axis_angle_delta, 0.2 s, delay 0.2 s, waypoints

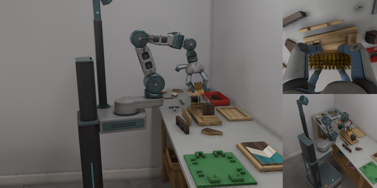R 487 -44 1049, 21 -4 -98, 90 40 18, 71, tips 0 -45 157, 45 0 157, 0 45 157, -45 0 157. Base. Camera -193 -1597 1407, 21 95 -22, 98 -22 -3

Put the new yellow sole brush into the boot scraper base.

position: -2.0 4.9 -3.8; rotation: 0.62 0.44 0.65 19.9; gripper: 5.6; thumb: 0.0 1.0 -0.2; index: -1.8 0.0 -0.5; middle: 0.0 -1.7 -0.4; ring: 1.8 0.0 -0.5
base: 0.0 0.0 0.0
